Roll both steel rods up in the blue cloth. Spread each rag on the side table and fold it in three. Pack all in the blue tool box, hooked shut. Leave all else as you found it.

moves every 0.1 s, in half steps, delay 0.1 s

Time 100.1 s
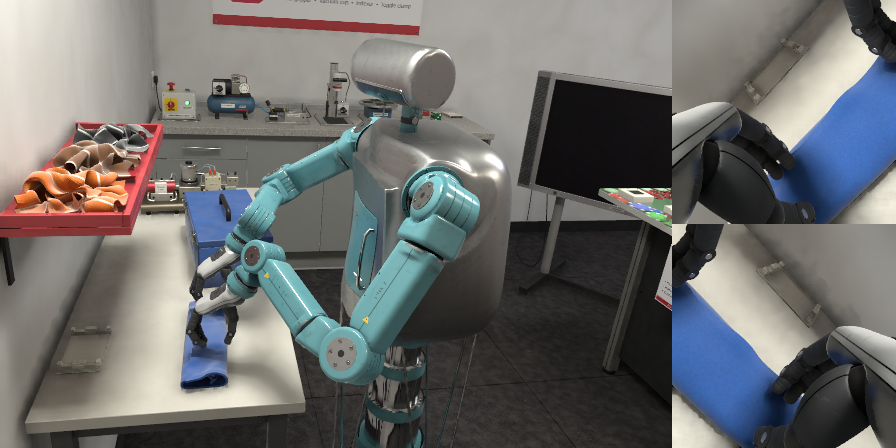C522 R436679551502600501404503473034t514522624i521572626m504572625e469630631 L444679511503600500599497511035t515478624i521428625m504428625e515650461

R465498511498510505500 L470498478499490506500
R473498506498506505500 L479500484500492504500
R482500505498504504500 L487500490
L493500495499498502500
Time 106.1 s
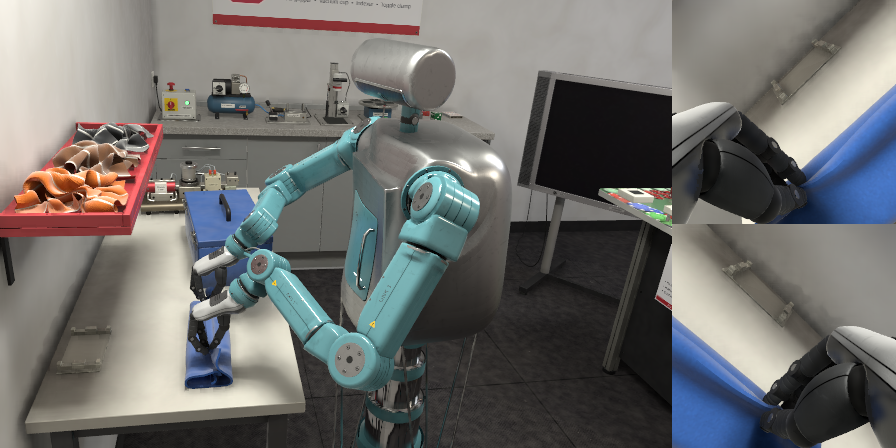C522 R431680554490599498402490481000t516536625i522551626m504551625e471631633 L442680507490599498598510519000t515463624i522450625m503449625e519652459

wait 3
R505496502 L504496500
R514492504 L511492500
R520488504 L518488504
R526488505 L524488504500498500500
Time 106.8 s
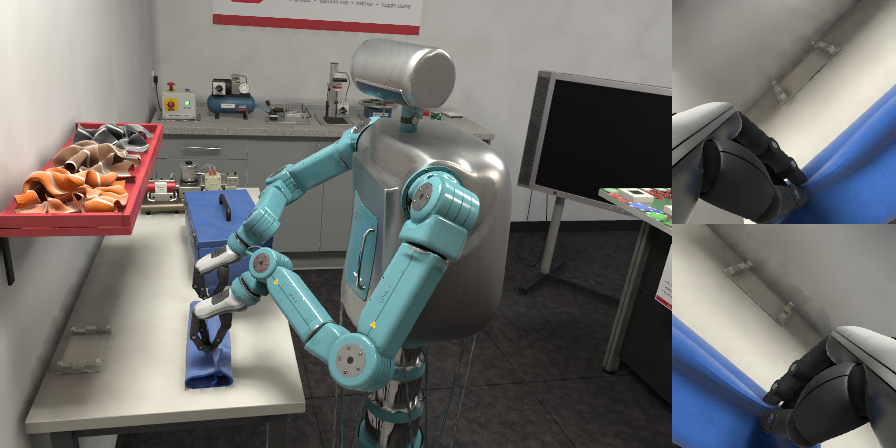C522 R433679555490599498402490481000t516536625i522551626m504551625e471631634 L443679507490599498598510519000t515463624i522450625m503449625e519652459

R530488507 L528490506
R534492506502498501500 L531492505
R536496507 L533496506e512502492
R536502507501500498500 L534502506
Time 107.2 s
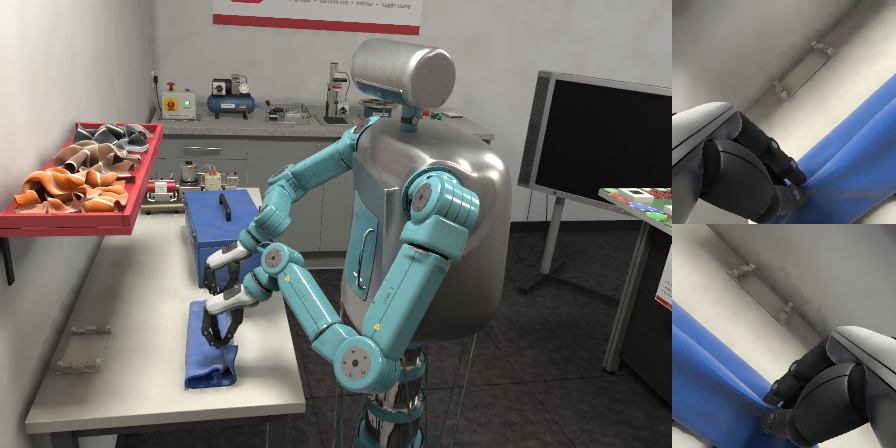C522 R440677556490599499403490480000t516536625i522551626m504551625e472632635 L449677508490599498597510520000t515463624i522450625m503449625e522653459

R534506508 L534506506
R534512506 L534510506
R534516506501500498500 L534516506501500498500
R534518506e508506506 L534518506
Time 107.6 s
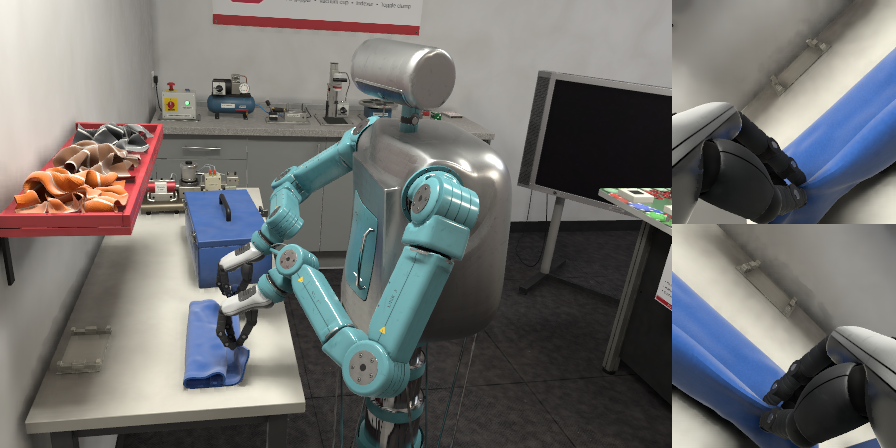C522 R447678558490600499402490481000t516536625i522551626m504551625e475634637 L457678510490599498597510520000t515463624i522450625m503449625e526654458

R532520507501500498500 L532520507499500497500
R528520506502500496500 L528520506500500496500
R526524505500500496500 L526524505
R524526504500500496500 L524526504502500496500
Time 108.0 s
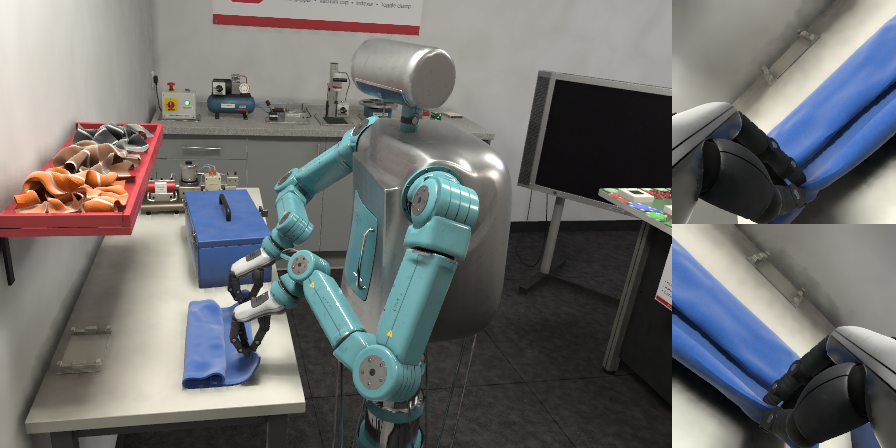C522 R454683559492600499402492481000t516536625i522551626m504551625e477635638 L463683511492600498598508520000t515463624i522450625m504449625e530656458

R520526504 L520526504
R515522505501500498500 L516522503499500497500
R510516502 L512518503499500497500
R506510501501500498500 L506512501
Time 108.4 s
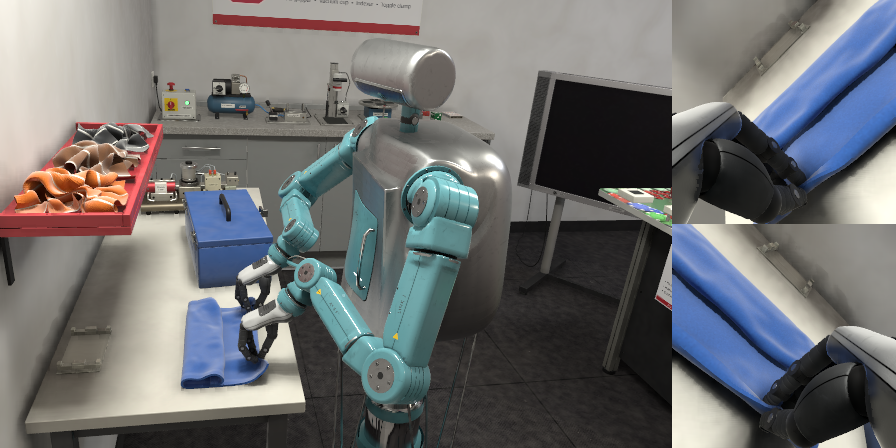C522 R458688560494600499402494481000t516536625i522551626m504551625e480638639 L467688512494600498598506520000t515463624i522450625m504449625e534657458

R504506500
hold
hold
hold
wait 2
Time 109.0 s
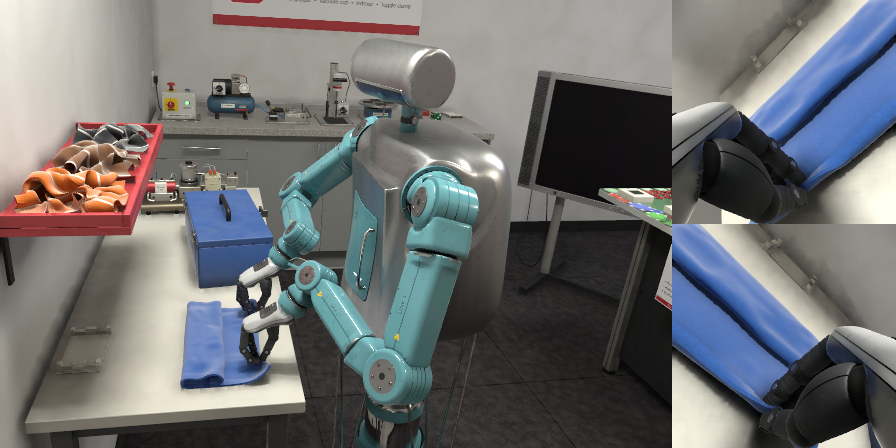C522 R458689560495600500402495481000t516536625i522551626m504551625e480638638 L468689512494600499598506520000t515463624i522450625m504449625e535657458

hold
R500496500 L502496501
R500492500499500502500 L502492501
R500486500498498504500 L500488500501500503500
R500484500498498504500 L500484500500502504500e492496494
R499480502498500504500 L500480500
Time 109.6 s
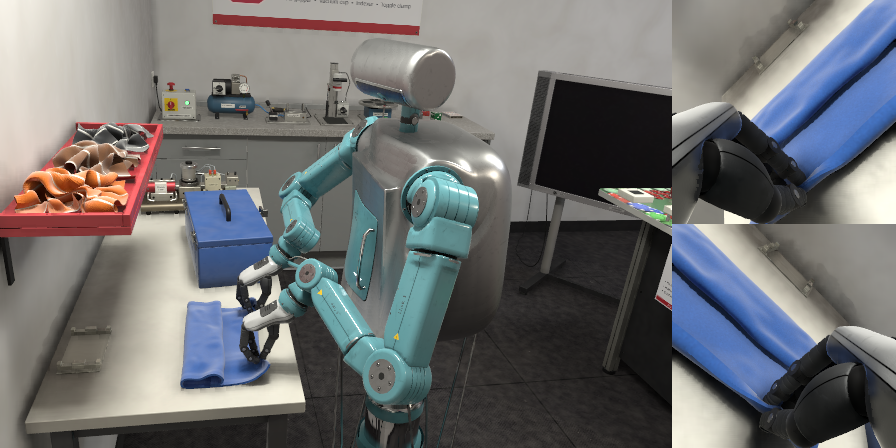C522 R458687560494600499402494480000t516536625i522551626m504551625e480638639 L468687512494600499598507520000t515463624i522450625m503449625e535657458

R497480501498500504500 L500478500498500504500
R497478501499500506500 L499478502498500504500
R498478499499500506500 L497480501498500504500
R496478498499500506500e492492499 L496480500500500504500
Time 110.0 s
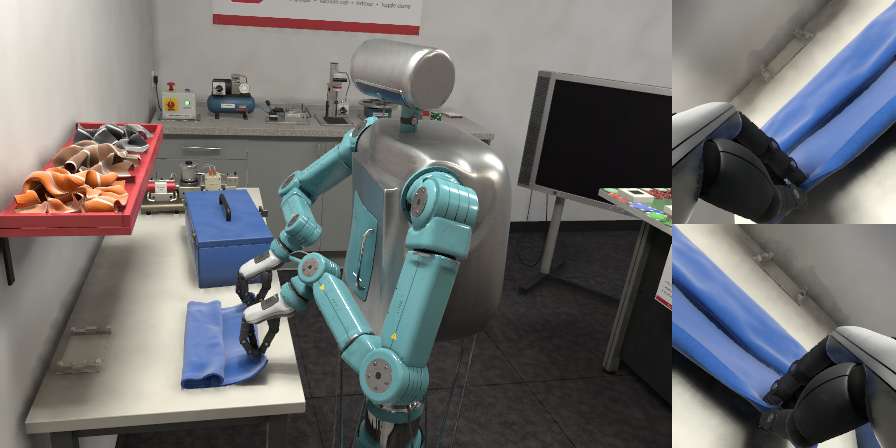C522 R458683560490600498403490480000t516536625i522551626m504551625e480637639 L467683512491600498598510519000t515463624i522450626m503449625e533656457

R492480499 L494478499499500506500
R492480499498500504500 L492478499499500506500
R492480499498500505500 L492480499498500505500
R492480499499500506500 L491480496498500504500
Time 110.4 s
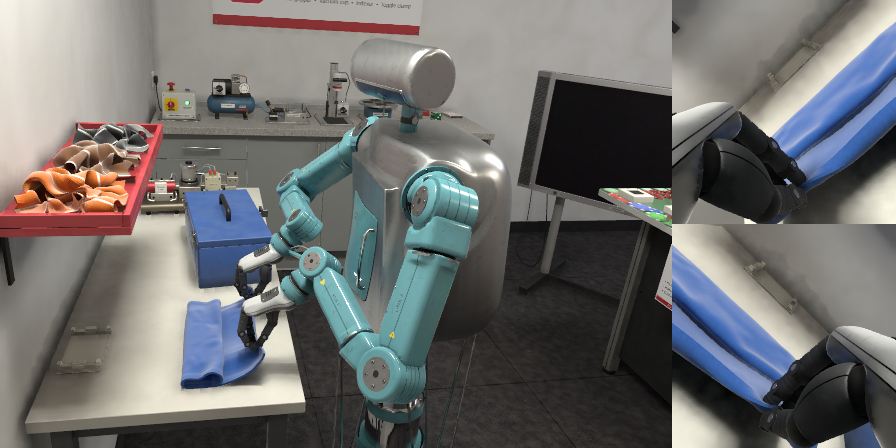C522 R456679559487599497403487480000t516536625i522551626m504551625e478636639 L466679512487599498597513519000t515463624i522450626m503449625e532656457

R492480499500500504500 L493480497500500504500
R492478499498500504500 L492480499
R492480499 L494480499499500502500
R494482499 L494482499
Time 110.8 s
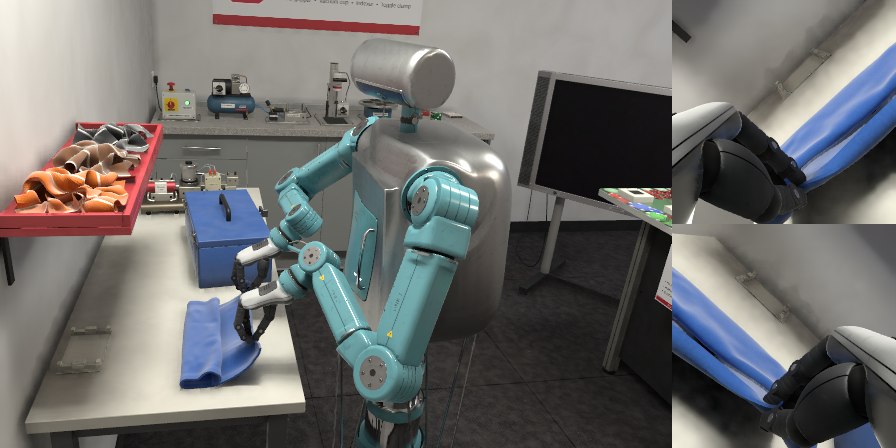C522 R454674559483599496403483480000t516536625i522551626m504551625e477635639 L464674511484599497597516519000t515463624i522450626m503449625e530656457

R496484498 L496484498
R498488499 L498488499
R500494500 L500492500
R500496500 L500496500
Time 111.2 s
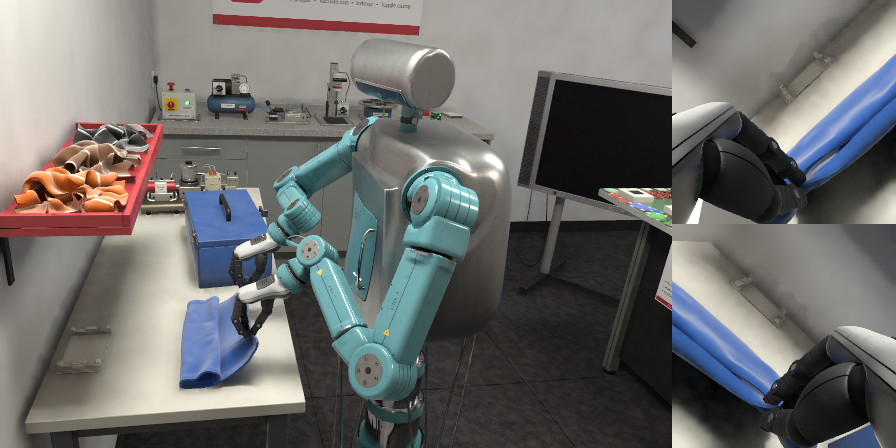C522 R453671559483598496404483480000t516536625i522551626m504551625e476634639 L463671511484599497597517519000t515463624i522450626m503449625e528655458

hold
hold
hold
R497498501 L498498499
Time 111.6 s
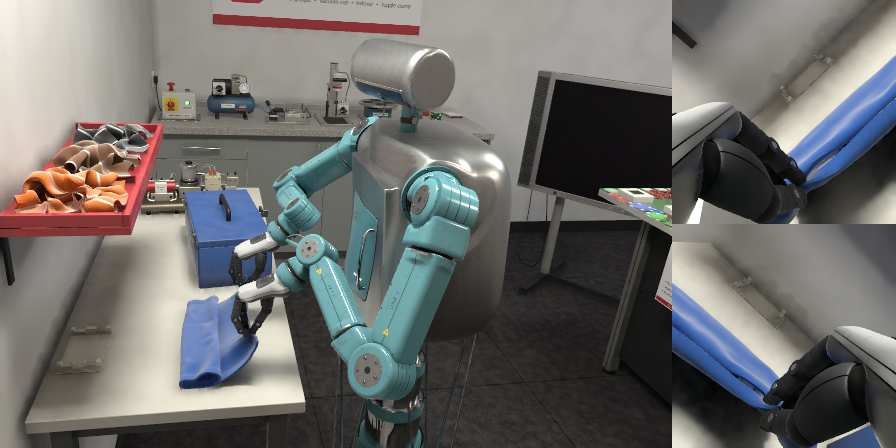C522 R453671559483598496404483480000t516536625i522551626m504551625e476634638 L463671511484599497597517519000t515463624i522450626m503449625e528655458

R496496500 L495496498
R492494499 L490494498
R488494497501500498500 L488492497
R486492498 L486490498501500498500
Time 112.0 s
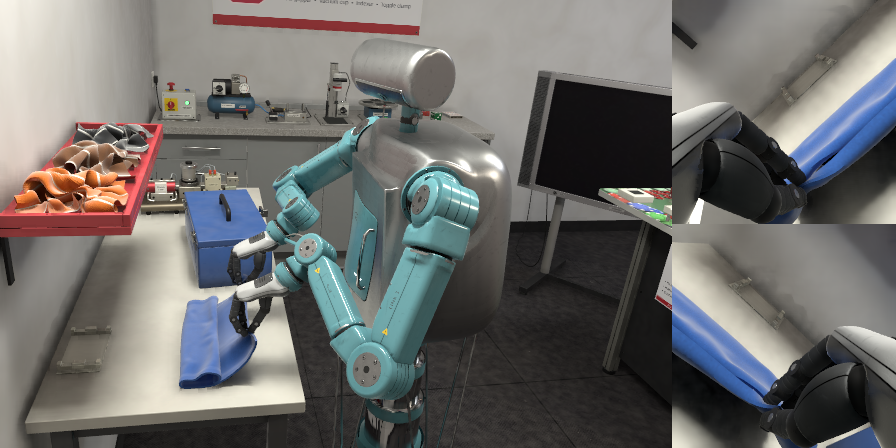C522 R452670558483598496404483480000t516536625i522551626m504551625e476634638 L461670511484599497597517519000t515463624i522450626m503449625e527655458

R484488497501502498500 L484490497
R484488497501502498500 L484488497499500497500e479492497
R484488497501500498500 L485488495
R486488496501500498500e486486496 L486488496
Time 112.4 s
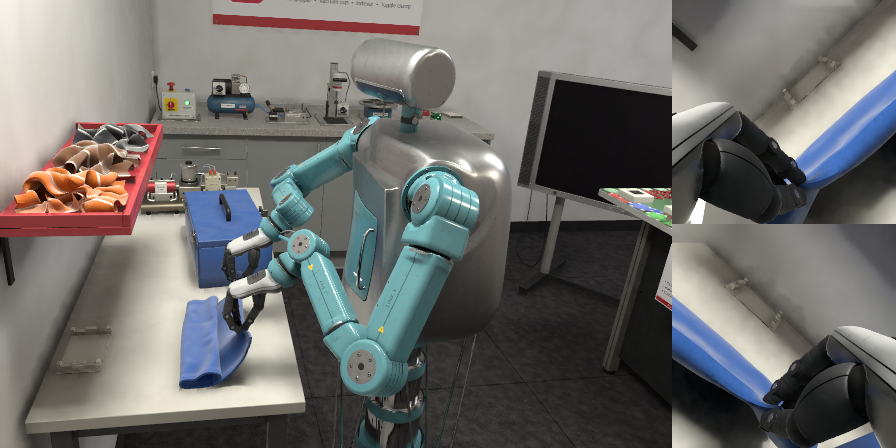C522 R449668558485599497403484481000t516536625i522551626m504551625e474632637 L458668510485599497597515519000t515463624i522450626m503449625e524654459

R488488497501500498500 L486486496501500498500
R488486497501500498500 L486486496
R487486499 L486486496
R487486499 L487486499
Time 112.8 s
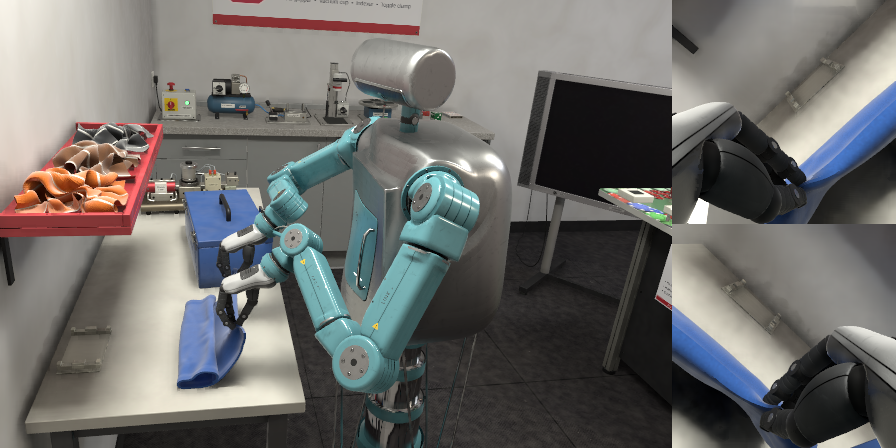C522 R446666557486599497403486481000t516536625i522551626m504551625e472630636 L455665510486599497597514519000t515463624i522450626m503449625e521652459

R487486499 L490486498
R488484497 L490484498
R490484498 L490482498
R490482498 L490482498
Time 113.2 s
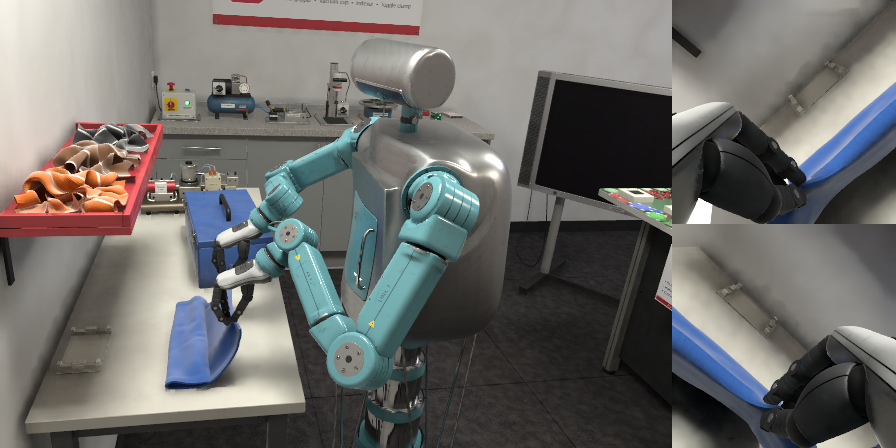C522 R443663557486599498403486481000t516536625i522551626m504551625e470629636 L453663509486599497597514519000t515463624i522450626m503449625e518651460

R492482499 L490482498
R492482499 L492482499
R492480499 L493480497
R494482499 L495482498
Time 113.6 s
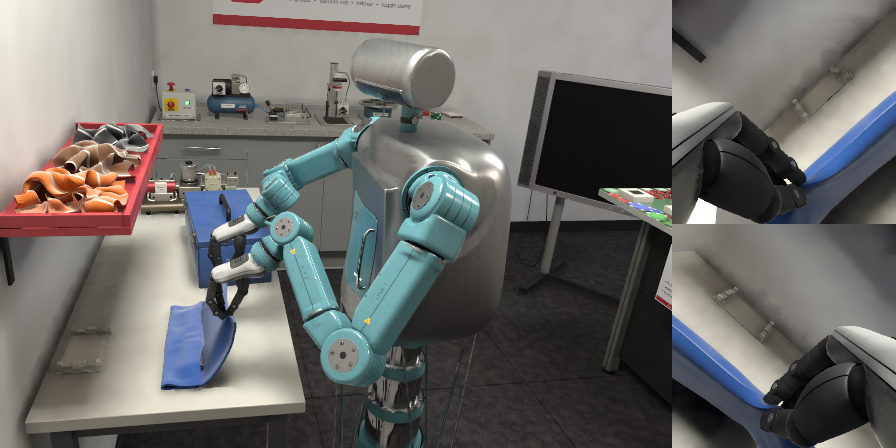C522 R441659556486599498403486481000t516536625i522551626m504551625e469627635 L451659509486599497597514519000t515463624i522450626m503449625e515650460

R496486500 L496486498
R497490501 L498490499
R498492499 L498492499
hold
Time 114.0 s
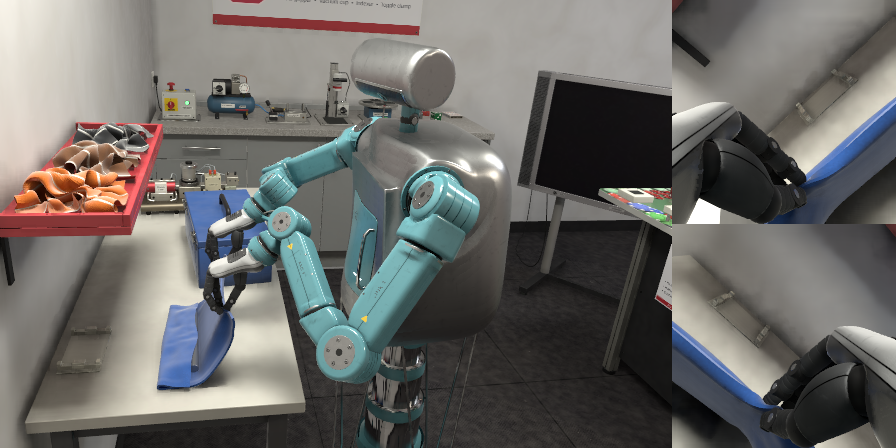C522 R440656556486599497403486481000t516536625i522551626m504551625e468626635 L449656508486599497597514519000t515463624i522450626m503449625e514649461

hold
hold
hold
hold
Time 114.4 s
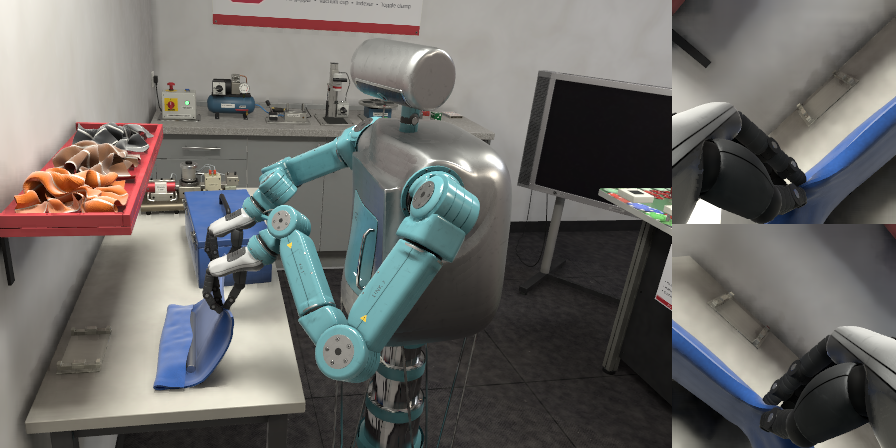C522 R440656556486599498403486481000t516536625i522551626m504551625e468626634 L449656508486599497597514519000t515463624i522450626m503449625e513649461

hold
hold
hold
hold
